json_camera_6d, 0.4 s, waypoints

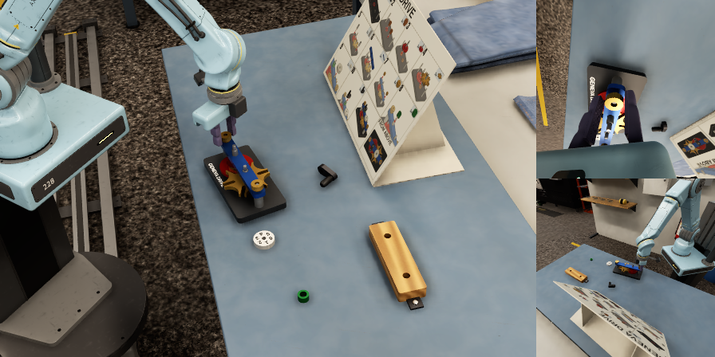R -79 -99 1618, 7 74 67, 65 -54 53, 31. Camera 1064, -7 -75 -66
{"arm": {"position": [-0.079, -0.099, 1.618], "rotation": [-0.755, -0.397, 0.521, 0.652, -0.538, 0.534], "gripper": 0.031}}

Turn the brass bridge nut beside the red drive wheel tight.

{"arm": {"position": [-0.092, -0.101, 1.621], "rotation": [-0.975, 0.190, -0.112, -0.210, -0.639, 0.740], "gripper": 0.031}}
